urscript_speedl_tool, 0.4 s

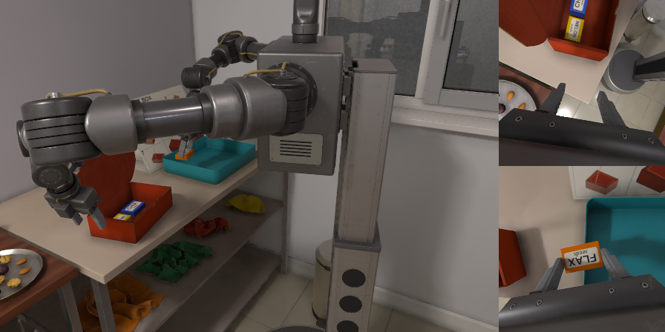R -245 531 1359, -31 94 9, 27 0 96, 69. L -409 519 841, 11 91 39, 96 1 -28, 60. Base. Camera 649, 0 40 92, 100 1 0

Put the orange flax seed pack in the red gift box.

speedl(in_tool([0.016, -0.278, 0.005, -0.01, 0.00, 0.02]), a=5) # right
rq_move(95) # right
speedl(in_tool([0.000, 0.000, 0.000, 0.00, 0.00, 0.00]), a=5) # left
rq_move(116) # left
set_base([0.000, 0.000, 0.000])
